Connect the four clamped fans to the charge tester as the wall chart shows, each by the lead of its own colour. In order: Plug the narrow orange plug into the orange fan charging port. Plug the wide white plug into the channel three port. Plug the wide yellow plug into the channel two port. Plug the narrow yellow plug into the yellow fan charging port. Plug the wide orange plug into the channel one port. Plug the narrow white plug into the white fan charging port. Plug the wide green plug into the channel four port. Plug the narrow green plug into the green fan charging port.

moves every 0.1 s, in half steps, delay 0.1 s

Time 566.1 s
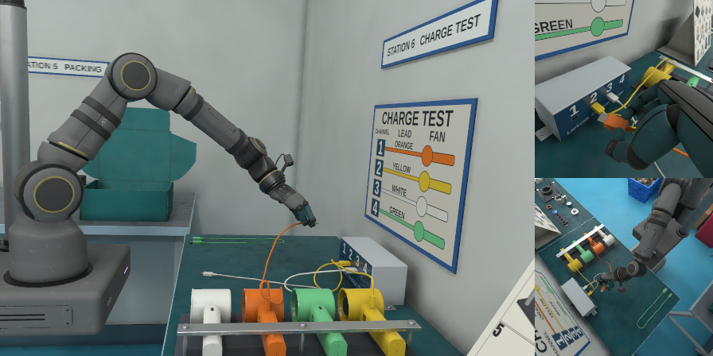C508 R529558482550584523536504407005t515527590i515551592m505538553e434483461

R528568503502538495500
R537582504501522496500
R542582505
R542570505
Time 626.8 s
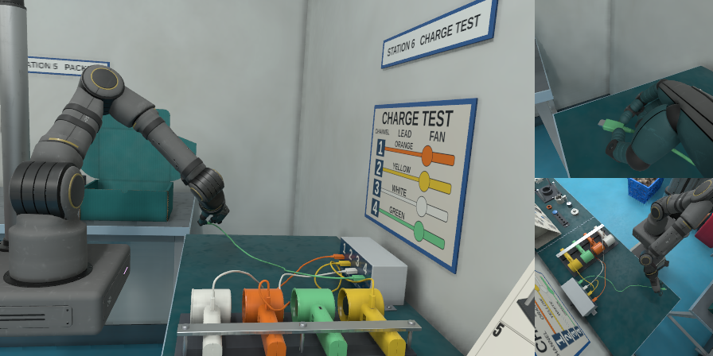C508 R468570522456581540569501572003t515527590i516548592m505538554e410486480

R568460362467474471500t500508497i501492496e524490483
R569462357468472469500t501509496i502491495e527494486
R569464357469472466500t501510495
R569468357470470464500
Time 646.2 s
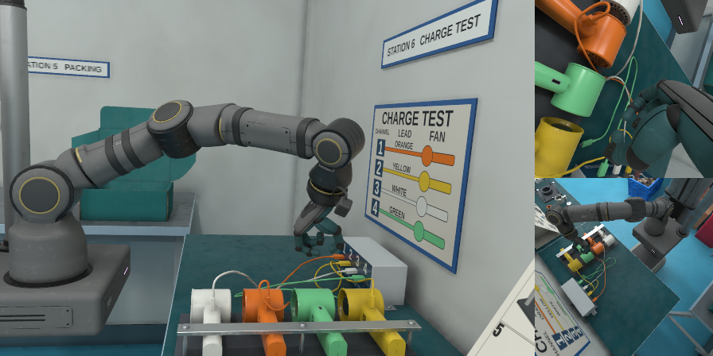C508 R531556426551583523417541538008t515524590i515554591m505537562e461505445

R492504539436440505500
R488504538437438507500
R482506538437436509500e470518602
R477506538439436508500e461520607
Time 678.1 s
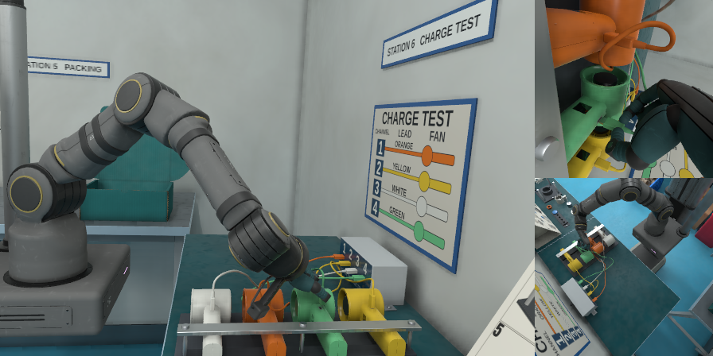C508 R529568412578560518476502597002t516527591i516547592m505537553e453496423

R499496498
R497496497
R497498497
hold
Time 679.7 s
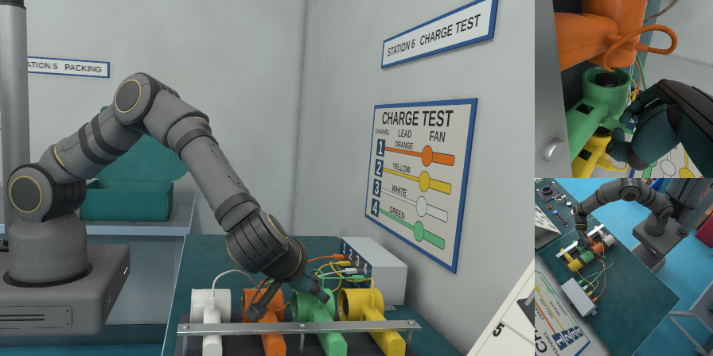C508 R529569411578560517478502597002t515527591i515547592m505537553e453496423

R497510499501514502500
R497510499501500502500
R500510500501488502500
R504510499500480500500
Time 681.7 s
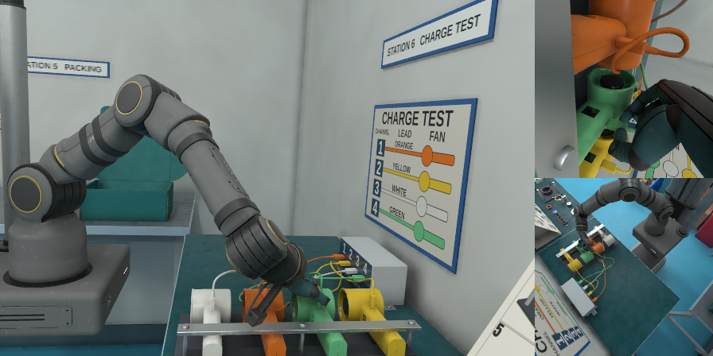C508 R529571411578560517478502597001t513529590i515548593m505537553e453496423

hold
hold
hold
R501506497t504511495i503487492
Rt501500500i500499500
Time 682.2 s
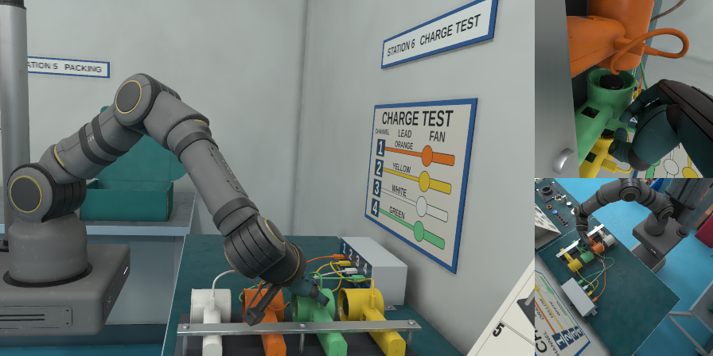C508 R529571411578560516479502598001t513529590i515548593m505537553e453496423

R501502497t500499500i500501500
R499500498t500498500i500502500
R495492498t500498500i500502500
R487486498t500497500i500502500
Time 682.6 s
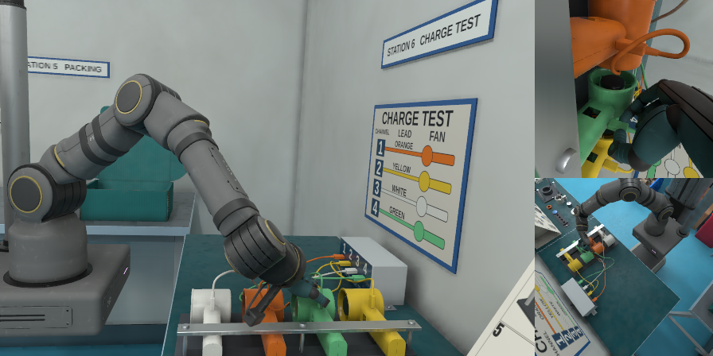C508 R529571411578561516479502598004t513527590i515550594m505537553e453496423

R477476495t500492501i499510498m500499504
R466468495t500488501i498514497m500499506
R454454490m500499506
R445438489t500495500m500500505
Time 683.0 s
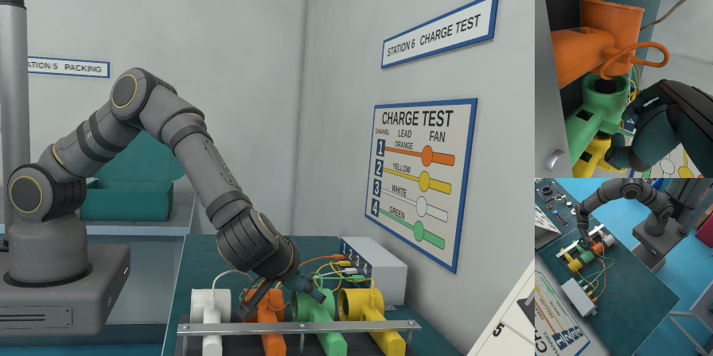C508 R525567410578560516479502598018t513518591i514561592m505536557e449491424

R445416489t501499499i500501500m500500504
R451402492
R466402495
R482416496
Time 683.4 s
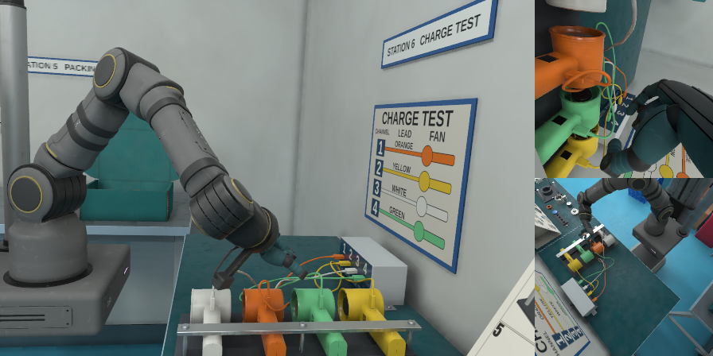C508 R516553408578560515479502598022t513515590i513564591m505536562e440483426

R493446498
R497472499
hold
hold
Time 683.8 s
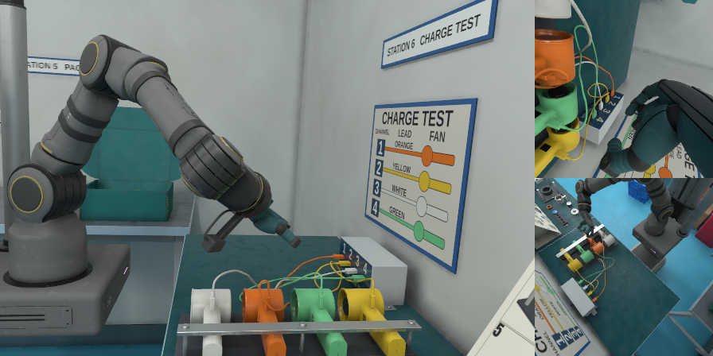C508 R515545408578561516479502598022t514515590i514564591m505536562e437481427

hold
hold
hold
hold
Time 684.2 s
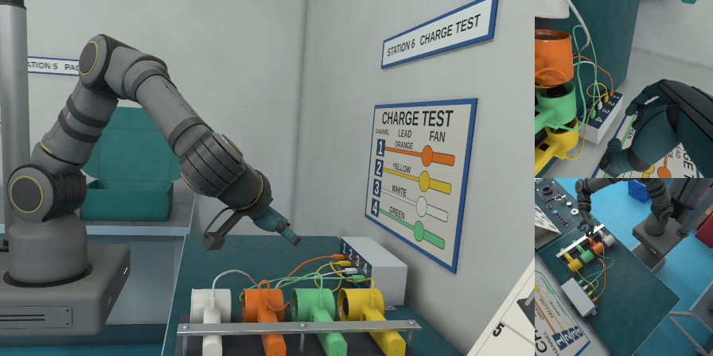C508 R515545408578560516479502598022t514515590i514564591m505536562e437481427

hold
hold
hold
hold
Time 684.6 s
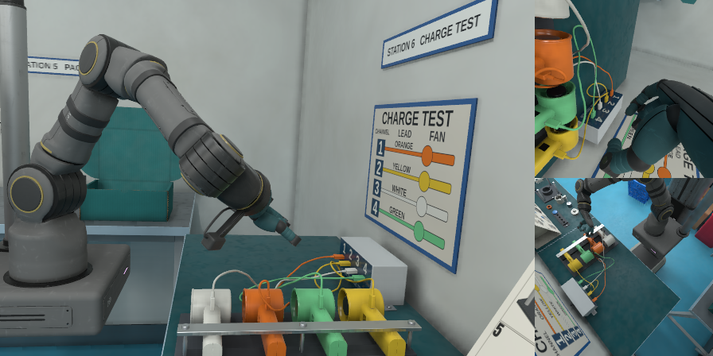C508 R515545408578560516479502598022t514515590i514564591m505536562e437481427

done
